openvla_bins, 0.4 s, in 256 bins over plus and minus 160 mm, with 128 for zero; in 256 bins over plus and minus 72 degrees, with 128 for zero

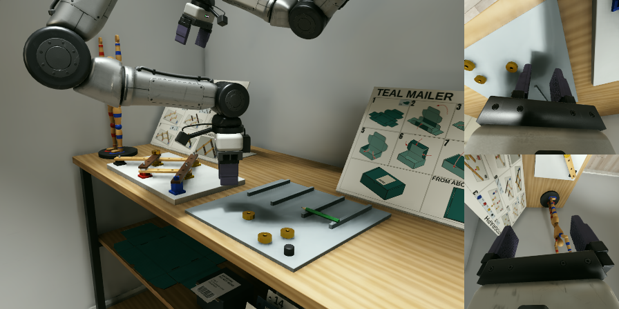R -128 -359 1139, -34 87 36, -50 16 -85, 94. L -9 49 810, 0 97 25, -11 -25 96, 35. Camera 336, -1 -97 -25

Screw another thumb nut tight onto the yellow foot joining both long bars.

128 128 128 128 128 128 255 157 149 91 128 101 121 96
